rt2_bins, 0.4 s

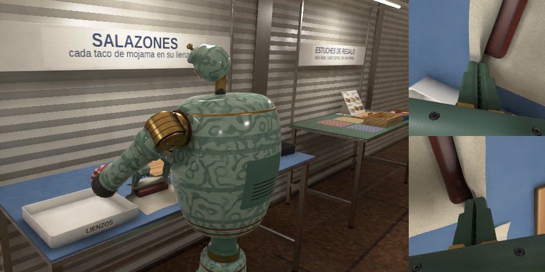R 459 -75 71, 34 0 -94, 94 1 34, 2. L 459 95 70, 35 1 -94, -94 -1 -35, 2. Base. Camera -770 867 643, 70 -68 -24, -69 -72 2

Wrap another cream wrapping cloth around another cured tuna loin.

0 112 128 115 128 105 128 252 112 127 115 128 104 128 252 128 128 128
